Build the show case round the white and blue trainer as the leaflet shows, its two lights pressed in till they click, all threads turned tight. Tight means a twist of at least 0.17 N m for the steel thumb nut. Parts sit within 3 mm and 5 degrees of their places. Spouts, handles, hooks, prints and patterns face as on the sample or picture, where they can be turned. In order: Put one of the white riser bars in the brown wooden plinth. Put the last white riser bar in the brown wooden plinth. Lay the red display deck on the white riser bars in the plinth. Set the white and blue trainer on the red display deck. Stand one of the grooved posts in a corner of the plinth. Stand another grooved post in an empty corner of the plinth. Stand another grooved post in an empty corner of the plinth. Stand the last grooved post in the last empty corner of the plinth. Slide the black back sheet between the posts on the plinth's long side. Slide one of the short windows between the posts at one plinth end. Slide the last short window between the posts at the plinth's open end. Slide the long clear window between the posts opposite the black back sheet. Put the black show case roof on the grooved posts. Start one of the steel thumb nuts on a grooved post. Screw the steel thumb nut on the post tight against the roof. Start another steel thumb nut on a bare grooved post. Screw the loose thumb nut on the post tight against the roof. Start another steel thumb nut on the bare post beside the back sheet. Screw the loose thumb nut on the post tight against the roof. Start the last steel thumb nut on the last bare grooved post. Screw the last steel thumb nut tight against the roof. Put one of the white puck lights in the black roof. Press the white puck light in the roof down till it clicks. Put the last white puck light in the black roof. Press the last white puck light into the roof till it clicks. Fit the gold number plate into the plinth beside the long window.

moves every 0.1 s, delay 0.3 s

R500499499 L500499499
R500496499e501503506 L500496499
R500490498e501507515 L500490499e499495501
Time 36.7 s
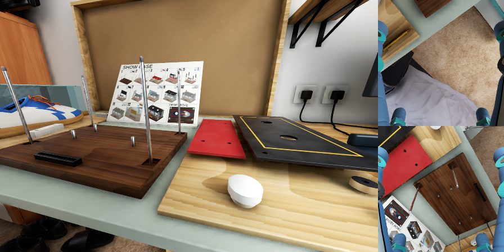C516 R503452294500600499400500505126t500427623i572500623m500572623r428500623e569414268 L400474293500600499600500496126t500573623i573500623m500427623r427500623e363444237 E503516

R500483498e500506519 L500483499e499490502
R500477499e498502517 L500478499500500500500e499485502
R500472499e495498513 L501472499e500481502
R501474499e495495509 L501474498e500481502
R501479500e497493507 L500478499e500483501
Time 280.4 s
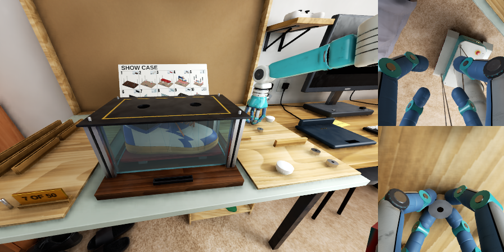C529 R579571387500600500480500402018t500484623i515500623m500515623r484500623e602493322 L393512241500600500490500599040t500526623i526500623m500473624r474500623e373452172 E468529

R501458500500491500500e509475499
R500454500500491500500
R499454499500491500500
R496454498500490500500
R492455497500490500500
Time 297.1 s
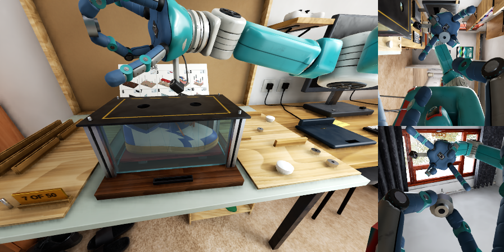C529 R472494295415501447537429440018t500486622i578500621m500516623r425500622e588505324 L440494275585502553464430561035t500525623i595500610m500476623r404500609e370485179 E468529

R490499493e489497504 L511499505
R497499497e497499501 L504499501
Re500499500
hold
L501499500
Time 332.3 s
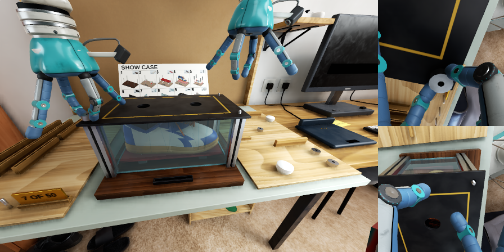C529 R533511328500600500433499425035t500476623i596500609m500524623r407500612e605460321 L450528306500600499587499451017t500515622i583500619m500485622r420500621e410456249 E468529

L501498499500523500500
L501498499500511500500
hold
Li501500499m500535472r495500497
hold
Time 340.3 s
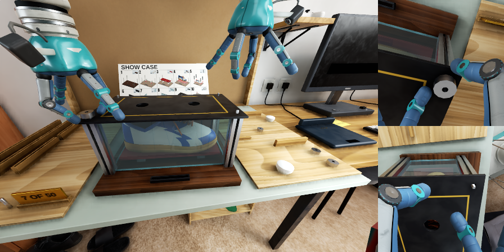C529 R533511328500600500433499425035t500476623i596500609m500524623r407500612e605460321 L450527306500600499461500408033t500523623i596500608m500476623r403500608e409461249 E468529

L500499500500448500500
L500498499500447500500
L500499498500447500500
L499499498500448500500t500496500m500502499e503493501
L500498498500448500500t500495500
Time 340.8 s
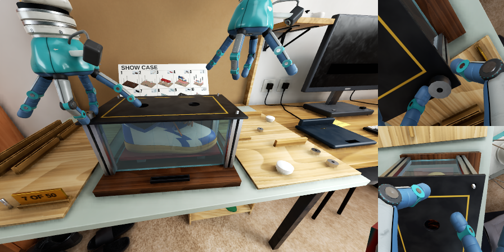C529 R533511328500600500433499425035t500476623i596500609m500524623r407500612e605460321 L451528306501600499538499408033t500523623i596500608m500476624r403500608e410459249 E468529

L501498499500449500500t500495500
L501498499500458500500t500495500m500502499
L501498499500472500500t500495500
L501499499500495500500t500495500m500501500
L501499499500518500500t500495500
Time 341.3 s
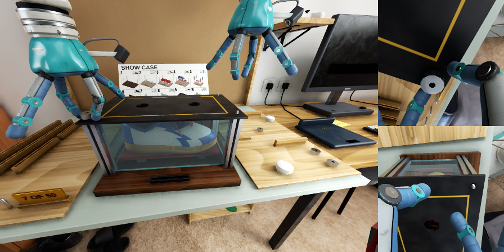C529 R533511328500600500433499425035t500476623i596500609m500524623r407500612e605460322 L450528306500600499598500479029t500517623i596500608m500475623r403500608e411456249 E468529

L500498499500536500500t500495500
L500498500500548500500t500495500e499503500
L501499500500552500500t500495500
L502499499500551500500t500498500m500502499
L501499499500541500500t500490494i499500501m500519492r502500502
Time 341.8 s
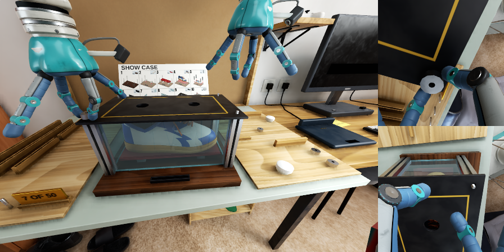C529 R533511328500600500433499425035t500476623i596500609m500524623r407500612e605460322 L450528306500600499591499458022t500510623i596500608m500474624r403500608e411456249 E468529

L500499499500529500500t500482486i498500502m500533481r504500504
L501499499500516500500t500478482i495500504m500538475r505500504
L501498499t500477480i495500504m500539473r506500505
Lt500478482i495500504r505500504
L499497499500500500500i495500504m500537475r505500504
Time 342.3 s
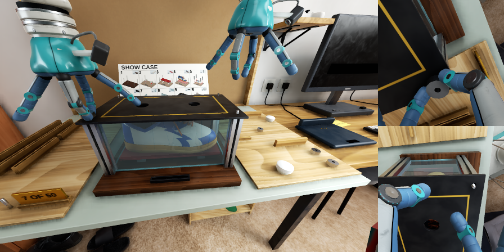C529 R533511328500600500433499425035t500476623i596500609m500524623r407500612e605460321 L451528306500600499537499407016t500505622i595500609m500476622r406500611e410459249 E468529

Li494500504r505500504
hold
L498497499500501500500i494500504
L498497499500510500500i494500503
L499497499500521501500i494500503
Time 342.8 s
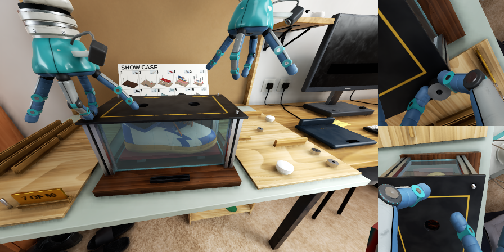C529 R533511328500600500433499425035t500476623i596500609m500524623r407500612e605460321 L451528306500600499535499406014t500505621i587500615m500478622r413500616e410459249 E468529

L499497499500535501500i494500503
L498497499500545500500
L496497499501541500500t500479483m500531478
L494496501501529500500t500481485i497500502m500527479
L494497502501515501500m500523483
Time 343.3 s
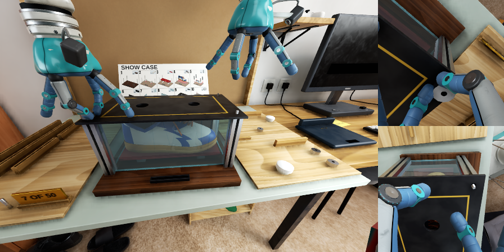C529 R533511328500600500433499425035t500476623i596500609m500524623r407500612e605460321 L451528306501600499503499400007t500503620i579500619m500483621r415500617e410460249 E468529

Lt500506505i519500488m500493506r489500491
Lt500504505i520500487m500494506
Lm500496505
Lt500512502m500497502
Lt500524500m500491500
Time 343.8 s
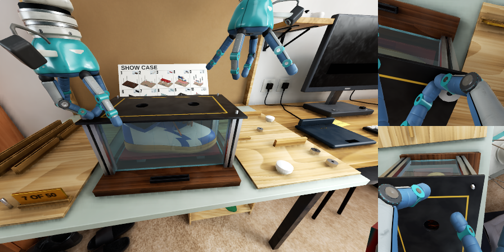C529 R533511328500600500433499425035t500476623i596500609m500524623r407500612e605460322 L452528306501600499457500410000t500501621i586500617m500490620r410500614e409462249 E468529

L495500501500498501500t500527499m500491500
Lt500520498m500492500
L501498499500499500500t500503500m500496500
Lt500495501m500499500
hold
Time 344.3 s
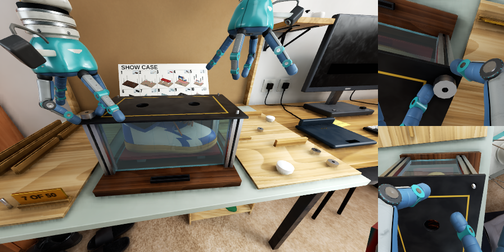C529 R533511328500600500433499425035t500476623i596500609m500524623r407500612e605460321 L450528306500600499458499409033t500526622i596500609m500479623r404500608e409462249 E468529

hold
Lt500498500
hold
L500498500
hold
hold
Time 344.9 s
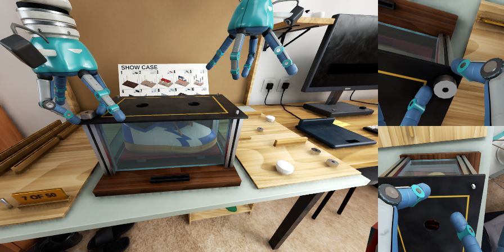C529 R533511328500600500433499425035t500476623i596500609m500524623r407500612e605460322 L450528306500600499459499409032t500523623i596500609m500477623r404500608e409462249 E468529

hold
L501499498500492500500
L501499498500484500500
L500499498500480500500
L500499498500476500500e501495500
L500498499500465500500
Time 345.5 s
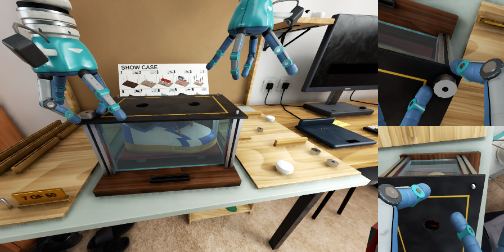C529 R533511328500600500433499425035t500476623i596500609m500524623r407500612e605460322 L450528306500600499463499407032t500522623i596500609m500477623r404500608e409462249 E468529

L500498499500456500500
L500499499500452500500
L500499499500452500500
L500499498500451500500m500504499
L500499498500451500500t500497500m500503499e503491500
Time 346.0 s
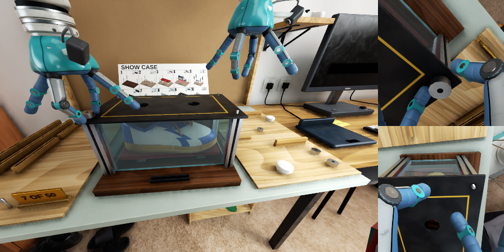C529 R533511328500600500433499425035t500476623i596500609m500524623r407500612e605460321 L450527306500600499521499402033t500522623i596500609m500476623r404500608e409459249 E468529

L501499498500451500500t500496500
L502498498500453500500t500496500
L501499499500462500500t500496500m500502499
L500499499500474500500t500496500
L501498499500496500500t500496501
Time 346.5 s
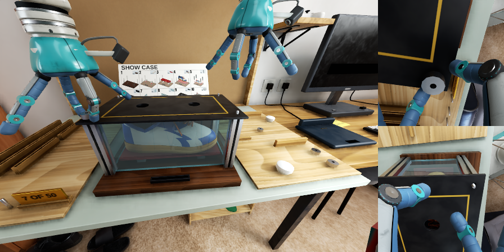C529 R533511328500600500433499425035t500476623i596500609m500524623r407500612e605460321 L450528306500600499591500458033t500520623i596500609m500474624r404500608e411456249 E468529

L501498499500518500500t500496500
L500499500500536500500t500495500
L500498500500548500500t500495500m500501500
L501498499500552500500t500495500m500501500
L501499499500551500500t500495500m500501500
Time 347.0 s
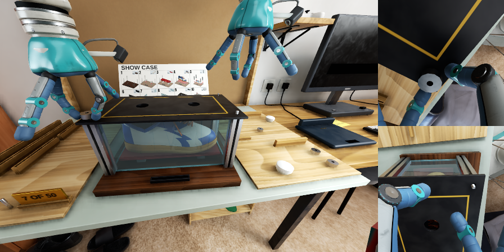C529 R533511328500600500433499425035t500476623i596500609m500524623r407500612e605460322 L451528306500600499599500483026t500514623i596500609m500475623r404500608e411455249 E468529

L502499499500542500500t500495500
L501499499500531500500t500495500
L501499499500517500500t500491494i498500501m500518493r502500502
Lt500482486i495500504m500532483r505500504
Lt500485488i495500504m500529486
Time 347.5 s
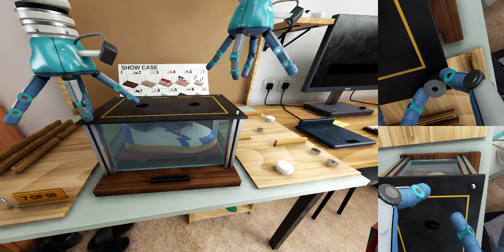C529 R533511328500600500433499425035t500476623i596500609m500524623r407500612e605460322 L450528306500600499550499413021t500507624i596500609m500472624r404500608e409459249 E468529

L500498499t500490493i495500504m500520491r505500504
L500497499500501500500i495500504r505500504
L500498499500511500500t500488492i494500504m500521490r505500504
L500498499500523500500t500485490i494500504m500525487r506500504
L500497499500536500500t500489493i494500504m500519492r506500504e499500499
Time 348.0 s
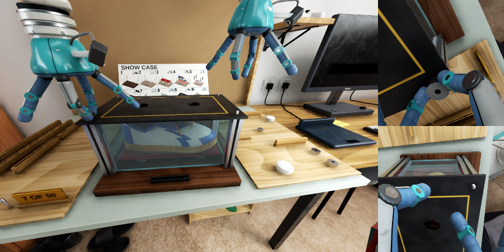C529 R533511328500600500433499425035t500476623i596500609m500524623r407500612e605460321 L451528306500600499536499407016t500505622i591500613m500475623r409500612e409460249 E468529

L500498499500545500500i494500503r506500504
L500498499501541500500i494500503m500516493r506500503
L498498500501530500500t500487491i494500503m500515493r503500502
L498497501500515500500t500485489i495500502m500516492r502500501
L498497501500505501500t500483487m500519489r502500501
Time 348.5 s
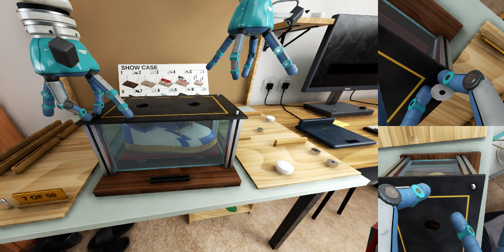C529 R533511328500600500433499425035t500476623i596500609m500524623r407500612e605460322 L451528306500600499486499401010t500504622i582500618m500481621r417500618e409461249 E468529

Lt500481486i498500501m500523484r501500500
Lt500481485m500523483r501500500
L496497503m500521483
L496497503501498500500t500492492i505500498m500514491r496500498
Lt500510501i514500492m500499501r489500493
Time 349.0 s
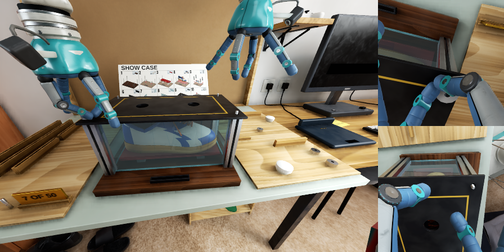C529 R533511328500600500433499425035t500476623i596500609m500524623r407500612e605460322 L451528305500600498457499410000t500498618i575500621m500492617r421500621e409462249 E468529

Lt500523504i516500491m500487506r486500490
Lt500524505i515500490m500483507r489500492
Lt500518503i509500493m500482506r492500494
Lt500506501m500486504r496500497
L500499500500499500500i502500498m500496501r497500498
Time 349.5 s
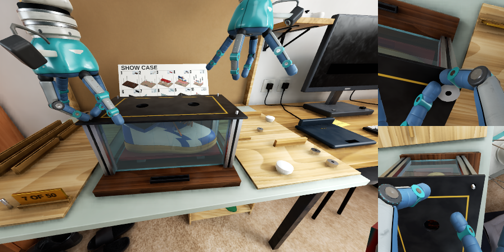C529 R533511328500600500433499425035t500476623i596500609m500524623r407500612e605460322 L451528305501600499458499409011t500513621i589500614m500488619r411500614e409462249 E468529

Li503500497m500501500r498500498
L501499499500493500500t500499500m500504499
L501499499500483500500
L501498499500470500500
L500498499500457500500
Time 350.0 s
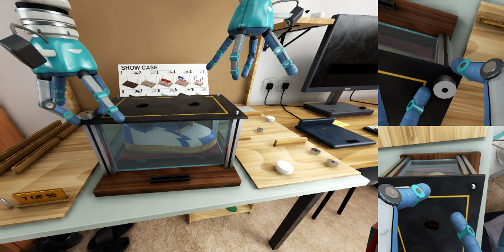C529 R533511328500600500433499425035t500476623i596500609m500524623r407500612e605460322 L450528306500600499460499408035t500523623i594500611m500475624r404500609e409462249 E468529

L500499499500451500500
L500499499500448501500e503492500
L500499499500447501500
L499499498500447500500m500504499
L500499498500447499500t500495500i502500498m500503499
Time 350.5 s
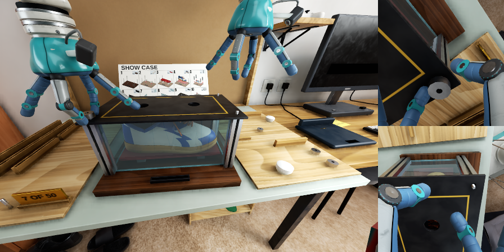C529 R533511328500600500433499425035t500476623i596500609m500524623r407500612e605460321 L451528306501600499531499405034t500523623i594500610m500475624r404500608e409460249 E468529

L501498498500448500500
L502498498500454500500t500495500
L501498499500464500500t500495500e503493500
Lt500495500
L501498499500507500500t500495500
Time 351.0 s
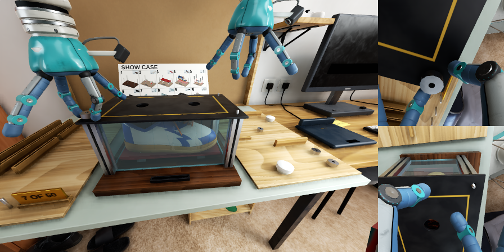C529 R533511328500600500433499425035t500476623i596500609m500524623r407500612e605460322 L450527306500600499596500473031t500518623i594500611m500474624r404500608e410457249 E468529

L501499499500528500500t500495500
L500499499500543500500t500495500m500501500
L501499500500551500500t500495500
L501499500500553500500t500494500
L502498500500547500500t500494500
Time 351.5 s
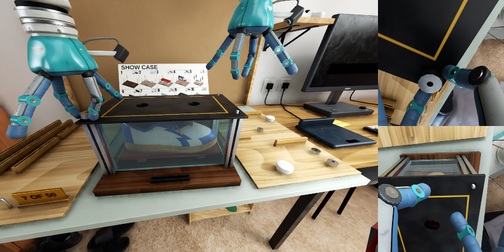C529 R533511328500600500433499425035t500476623i596500609m500524623r407500612e605460322 L450527306500600499595500469023t500511623i594500611m500474624r404500608e411456249 E468529

L502499499500535500500t500495497m500512496
L501499499500523500500t500485489i500500499m500527487r501500502
Lt500477480i498500502m500540475r503500503
L501498499500502500500i495500504r505500504
Lt500484488i494500504m500529484r505500504
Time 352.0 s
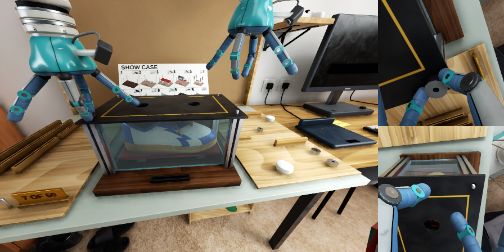C529 R533511328500600500433499425035t500476623i596500609m500524623r407500612e605460322 L450528306500600499542499409019t500506624i593500611m500473624r404500608e410459249 E468529

Lt500485489m500528485r505500504
L499497499500505500500t500482486i496500503m500533480r505500504
L499497498500516500500t500479483i494500503m500536476r506500504
L500498498500530500500t500477480i495500503m500538473r506500504e499499499
L500497499500542500500t500477481i497500501r506500504
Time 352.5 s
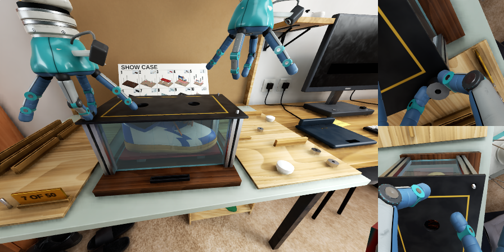C529 R533511328500600500433499425035t500476623i596500609m500524623r407500612e605460321 L451528306500600499536499407015t500505622i586500617m500476623r410500613e410460249 E468529

L499497499500543500500i497500502m500536475r506500503
L495497500501535501500t500481485i496500502m500529480r506500503
L494496501501523501500r505500503
Li499500501r505500502
Lt500506506i518500487m500495506r483500488
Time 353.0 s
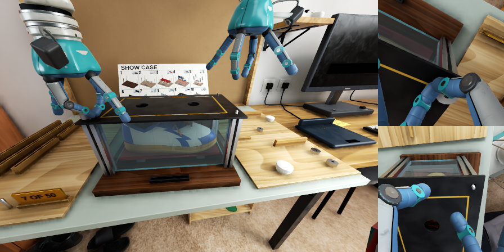C529 R533511328500600500433499425035t500476623i596500609m500524623r407500612e605460322 L452528305501600499473499404000t500497617i580500620m500490617r419500619e409461249 E468529

hold
Lm500497504
Lt500522502i506500495m500494501
L495500501t500528501m500492500
L497500500500499500500t500527498m500492500
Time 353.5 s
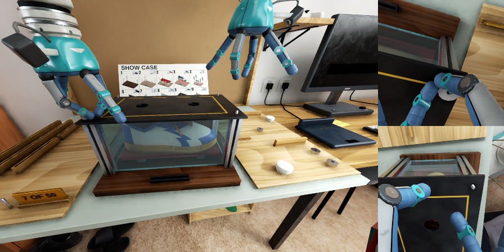C529 R533511328500600500433499425035t500476623i596500609m500524623r407500612e605460322 L452527306500600499459499409001t500501622i592500612m500486623r408500612e409461249 E468529

Lt500509499m500494500
Lt500498500m500498500
Lt500494501
hold
L500498499500494500500t500498500
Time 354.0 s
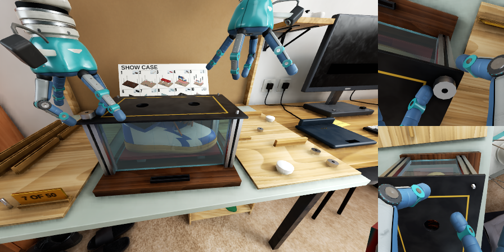C529 R533511328500600500433499425035t500476623i596500609m500524623r407500612e605460322 L450528306500600499460499408038t500529622i596500608m500477623r404500609e409461249 E468529

L500498499500483500500t500499500
L500499499500470500500t500499500
L501499500500457500500
L501499500500450500500
L500499499500448500500e502493500
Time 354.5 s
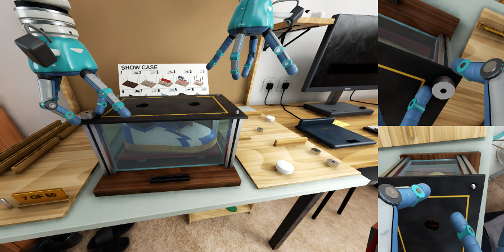C529 R533511328500600500433499425035t500476623i596500609m500524623r407500612e605460322 L450528306500600499477499403033t500523623i596500608m500477623r404500608e409461249 E468529

L499498499500447500500
L499498498500447501500m500503499
L500499498500448500500t500495500m500503499
L501499498500448500500
L501498498500453500500t500495500
